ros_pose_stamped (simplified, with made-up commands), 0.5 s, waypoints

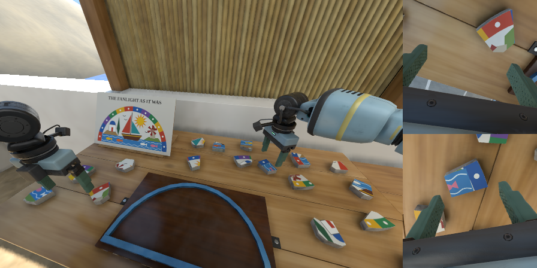R 637 -239 67, 0 0 -100, 96 27 0, 76. L 440 401 91, -1 0 -100, 0 -100 0, 110. Base. Camera 229 6 426, 83 6 -55, 7 -100 0
right_pose: {position: {x: 0.6370, y: -0.2385, z: 0.0674}, orientation: {x: 0.603, y: 0.798, z: -0.001, w: 0.001}}
right_gripper: {position: 0.0760}
left_pose: {position: {x: 0.4404, y: 0.4006, z: 0.0910}, orientation: {x: 1.000, y: 0.000, z: -0.004, w: 0.000}}
left_gripper: {position: 0.1100}
base: {forward: 0.0000, left: 0.0000, turn_left: 0.000}

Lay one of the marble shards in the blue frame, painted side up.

right_pose: {position: {x: 0.6310, y: -0.2346, z: 0.0513}, orientation: {x: 0.607, y: 0.795, z: -0.001, w: 0.001}}
left_pose: {position: {x: 0.4403, y: 0.4006, z: 0.0911}, orientation: {x: 1.000, y: 0.000, z: -0.004, w: 0.000}}
base: {forward: -0.0001, left: 0.0000, turn_left: 0.000}
